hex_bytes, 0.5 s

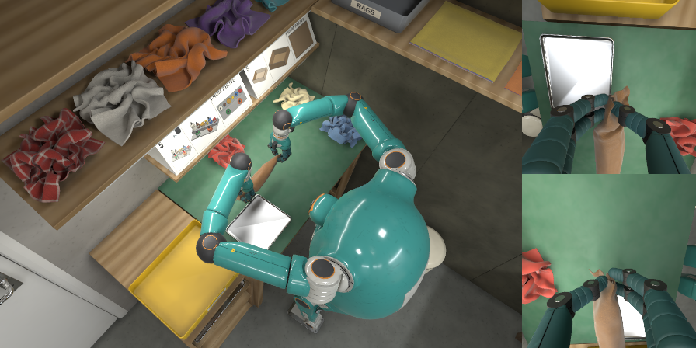R 91 1268 839, 0 100 -1, 79 0 -61, 0, tips 0 -9 143, 12 7 145, -12 9 145. L -52 1268 653, 0 100 0, -79 0 62, 1, tips 0 10 144, 12 -8 145, -12 -9 146. Base. Camera 1422, 1 86 51, 100 -1 0

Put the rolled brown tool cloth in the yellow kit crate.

800800800800800800FFF800800800800800800800800800800800800800800800FFF80080080080080080080080080080087E800
